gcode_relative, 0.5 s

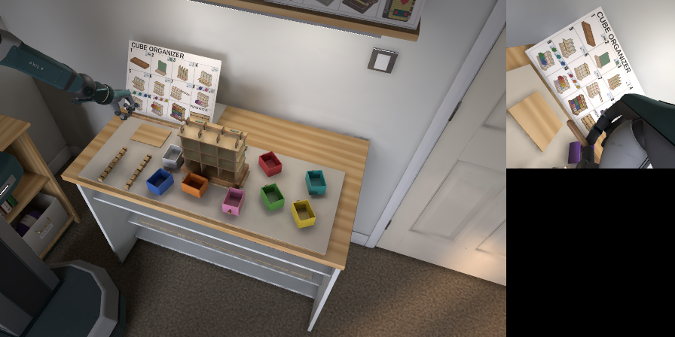R 275 548 217, 30 2 -95, 1 100 2, 0, tips 18 35 107, 19 53 108, 7 44 67. Base. Camera 985 -254 1108, -19 62 -76, 94 33 3

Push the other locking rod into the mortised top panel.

G91 G1 X9.4 Y1.7 Z1.5 A0.0 B-0.1 C-0.8 S0.2
